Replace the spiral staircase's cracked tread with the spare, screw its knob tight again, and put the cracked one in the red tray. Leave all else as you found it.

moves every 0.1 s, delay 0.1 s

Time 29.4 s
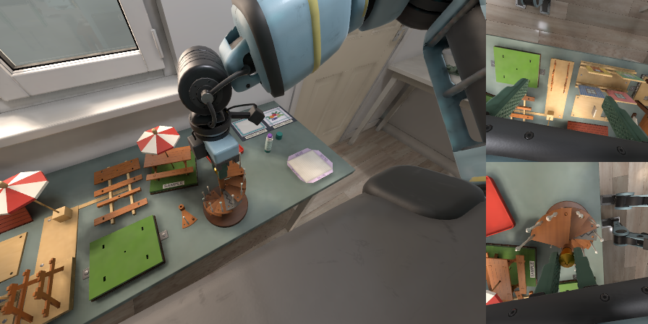C551 R485584308500600500556500417021e556501318 L389562234500600500410500456110e380508157 E474551

R500503500500452500500e502510505
R500503500500446500500
R500503500500444500500
R500503500500444500500
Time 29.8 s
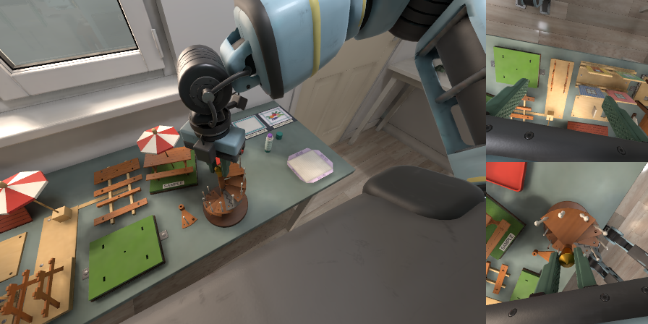C551 R485584308500600500596500473021e557504320 L389561234500600500410500456110e380507157 E474551

R500503500500444500500
R500503500500444500500e501512505
R500503500500444500500
R500503500500444500500
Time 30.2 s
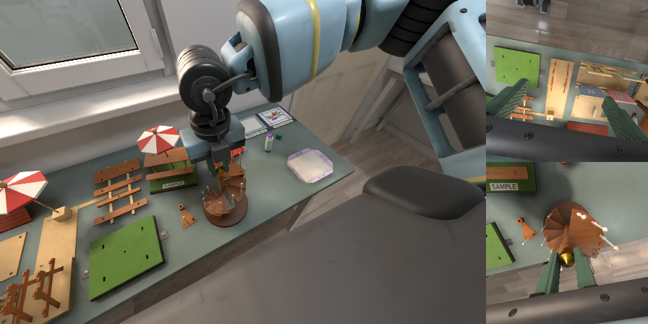C551 R485584308500600500585500553021e559510323 L389561234500600500410500456110e380508157 E474551

R500503500500444500500e501511504
R500503500500444500500
R500503500501444500500e500509503
R501503500501444500500
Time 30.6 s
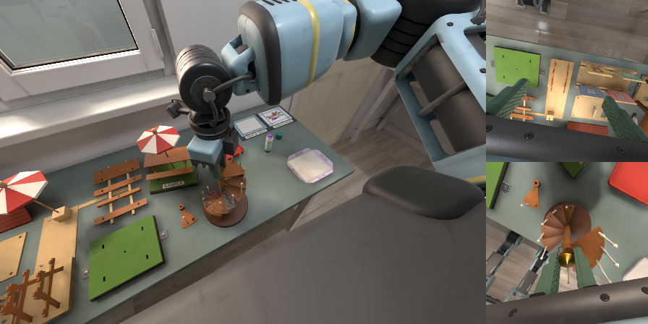C551 R485584308500600500518500598021e559515325 L389561234500600500410500456110e380507157 E474551

R501503500500444500500
R500503500500444500500e501510503
R500503500500444500500
R500503500500444500500e500507502
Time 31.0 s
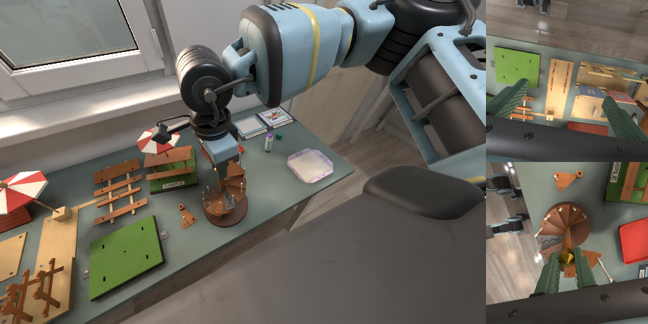C551 R485584308500600500440500580021e560518326 L389561234500600500410500456110e380507157 E474551

R500503500500444500500
R500503500500444500500
R500503501500444500500
R500502501501443500500e499506501
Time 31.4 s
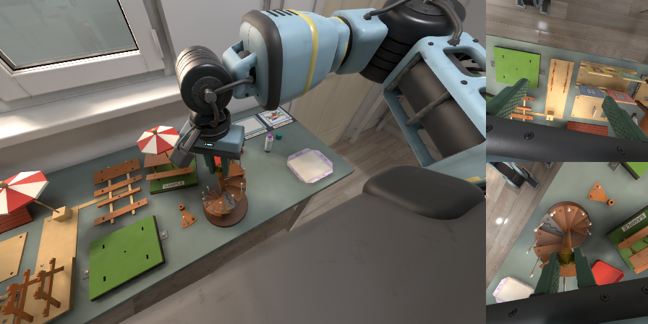C551 R485584308500600500400500509021e560522327 L389562234500600500410500456110e380508157 E474551

R500502501501444500500
R500502500500444500500
R500502500500444500500e499506501
R500502500500444500500
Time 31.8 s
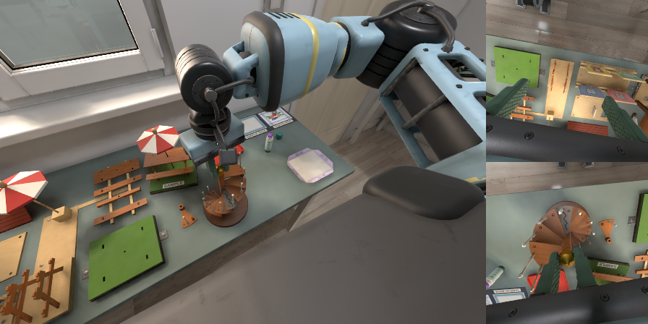C551 R486584308500600500426500433021e560525327 L389561234500600500410500456110e380507157 E474551

R500502500500446500500
R500502500500455500500
R500502500500468500510e499501500
R500502500500482500509
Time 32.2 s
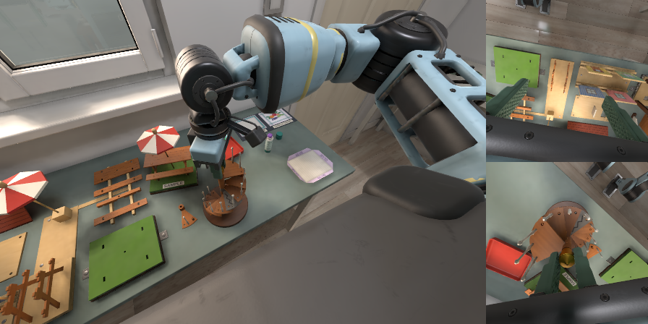C551 R486584308500600500488500401022e560528328 L389561234500600500410500456110e380507157 E474551

hold
hold
R500500500500502500500
R500499500500508500500
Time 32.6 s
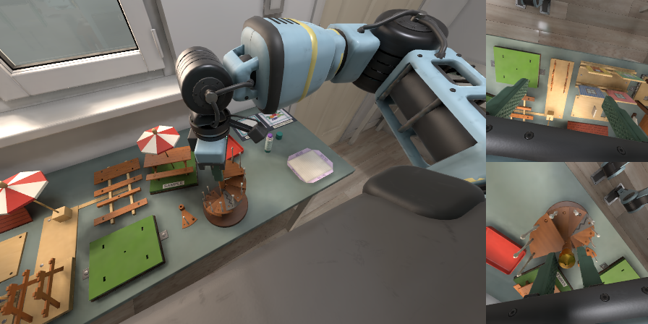C551 R486584308500600500498500400030e560527328 L389561234500600500410500456110e380507157 E474551

R500497500500518500500
R500498500500534500500
R500499500500548500500
R500500500500554500500e500493500
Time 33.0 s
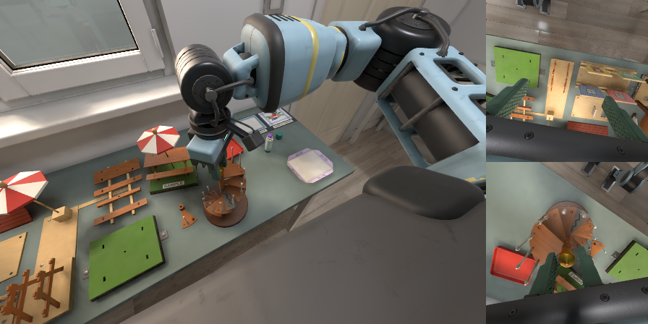C551 R486584308500600500461500408030e560527328 L389561234500600500410500456110e380507157 E474551

R500500500500555500500
R500500500500555500500e499492498
R500500500500555500500
R500500500500556500500
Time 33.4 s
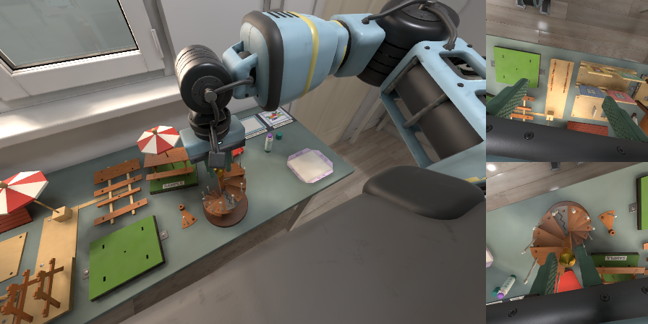C551 R486584308500600500406500466030e560524327 L389562234500600500410500456110e380507157 E474551

R500500500500556500500e499492498
R500500500500556500500
R500500500500555501500e500490497
R500501500500556501500
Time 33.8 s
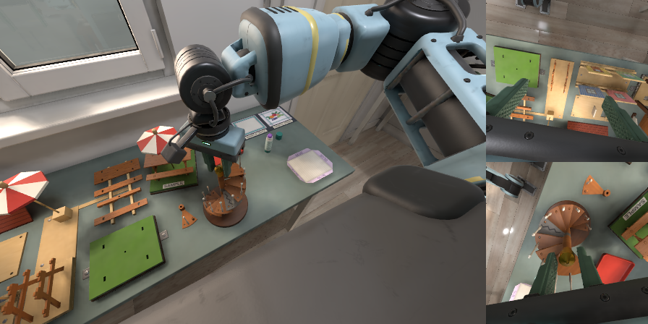C551 R485584308500600500412500547030e559521326 L389562234500600500410500456110e380507157 E474551

R500499500500556500500
R500499500500556500500e499490497
R500500500500555500500
R500500500500555500500
